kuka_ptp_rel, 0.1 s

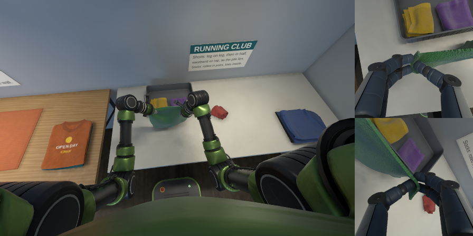R joints -11 4 112 19 -106 43, 562 -107 1062, 64 0 -77, 65 -53 55, 0, tips 0 -5 140, 12 8 144, -12 9 145. L joints -6 6 108 37 -95 80, 562 114 1051, 43 0 -90, -25 -96 -12, 0, tips 0 7 141, 12 -8 144, -12 -8 144. Torso joints 788. Base. Camera 99 -7 1775, 48 -5 -87, -11 -99 0

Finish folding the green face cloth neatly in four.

R: PTP_REL {A1 -0.02, A2 -1.53, A3 0.68, A4 0.57, A5 0.49, A6 0.15}
L: PTP_REL {A1 -0.17, A2 -1.67, A3 0.94, A4 -0.09, A5 0.68, A6 -0.32}
